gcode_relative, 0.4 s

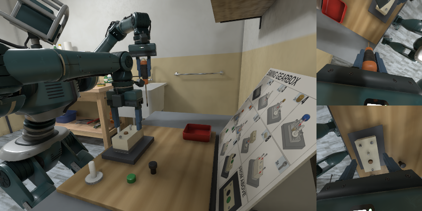R 426 -99 955, -1 0 -100, 99 -17 -1, 76. L 442 101 1109, 0 -2 -100, -99 -13 0, 29. Base. Camera 641 -580 1159, -20 94 -26, 98 20 -6

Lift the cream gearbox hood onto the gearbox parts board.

T1 G91 G1 X0.2 Y-0.4 Z-30.7 A-0.5 B-0.2 C0.0 S76.3
T2 G91 G1 X0.0 Y0.0 Z0.0 A0.0 B0.0 C0.0 S0.8
